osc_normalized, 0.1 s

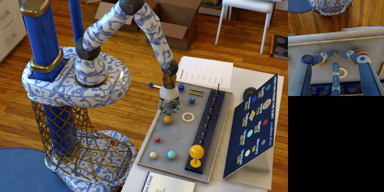R 459 5 50, 0 0 -100, 60 80 1, 32, tips 0 -24 147, 21 12 147, -20 12 147. Camera 782 -1259 1378, -24 68 -69, 95 31 -3

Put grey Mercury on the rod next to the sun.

[0.000, -0.001, -0.009, 0.000, 0.000, 0.000, 0.55, 0.000, 0.000, 0.000, 0.000, 0.000, 0.000, 0.000, 0.000, 0.000]
